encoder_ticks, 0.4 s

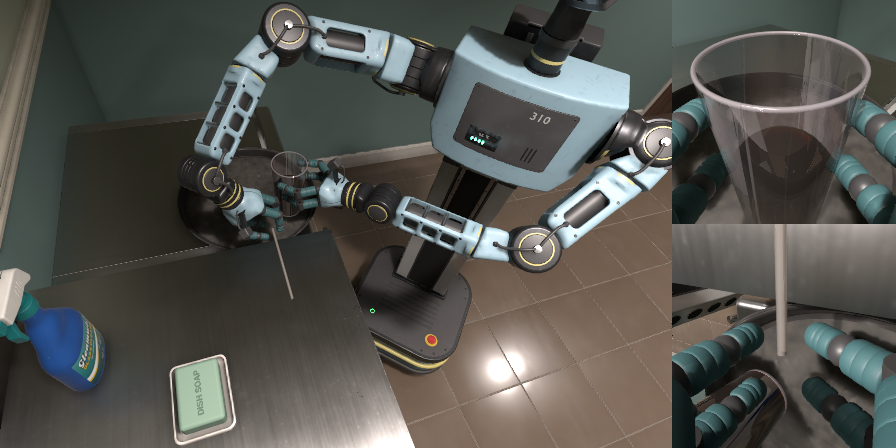R joints -60 123 25 78 -39 81 -140, 406 -389 69, -37 37 -85, 60 -60 -53, 22, tips 19 -19 131, 19 19 131, -19 19 131, -19 -19 131. L joints 50 -17 -91 72 -134 11 -87, 294 -391 115, 2 -98 -20, -100 -2 0, 71, tips 19 41 131, 19 -45 131, -19 -41 131, -19 38 131. Torso joints 712. Camera 850 -74 785, -58 -21 -79, -45 89 10
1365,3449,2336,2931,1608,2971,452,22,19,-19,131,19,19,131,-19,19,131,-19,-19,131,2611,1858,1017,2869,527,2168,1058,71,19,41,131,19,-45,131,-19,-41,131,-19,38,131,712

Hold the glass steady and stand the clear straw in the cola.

1364,3448,2336,2932,1608,2968,452,16,19,-13,131,19,14,131,-19,13,131,-19,-14,131,2611,1860,1017,2870,528,2171,1059,56,19,23,128,19,-14,127,-19,-9,124,-19,8,124,712
